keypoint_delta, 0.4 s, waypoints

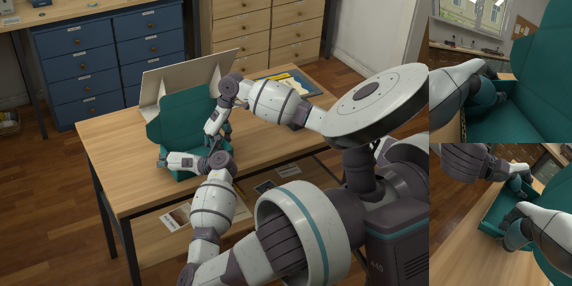R 5 1202 1508, 25 96 13, -85 28 -44, 5, tips 22 48 152, 30 72 151, 6 73 152. L -202 1209 1429, -46 59 66, 89 33 33, 2, tips 27 -52 151, 30 -79 154, 6 -71 154. Base. Camera 2101, -2 62 78, 100 2 0

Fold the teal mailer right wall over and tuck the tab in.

R525498512499500498507498502t502523491i499495499m500497500 L526503512498491505506494508t499481492i500513496m501508497 B500500500
